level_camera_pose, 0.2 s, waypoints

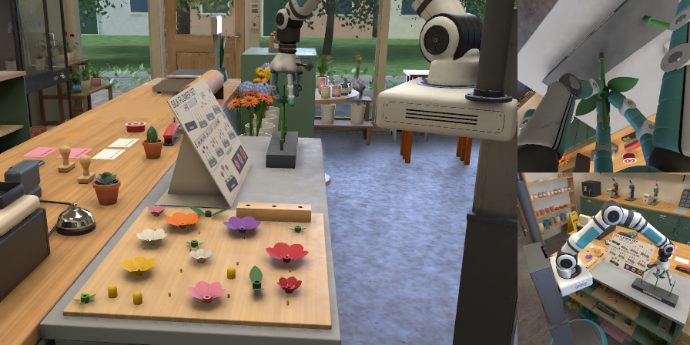R 85 297 1842, -5 100 1, -99 -5 15, 11, tips 0 -14 146, 104 -34 137, 8 11 146, -9 11 146, -98 -32 140. Base. Camera 484, 0 29 96, 100 -1 0
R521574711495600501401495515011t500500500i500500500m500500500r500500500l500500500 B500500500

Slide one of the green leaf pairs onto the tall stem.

R522578710475597504404475515000t500504498m498497498r501497499
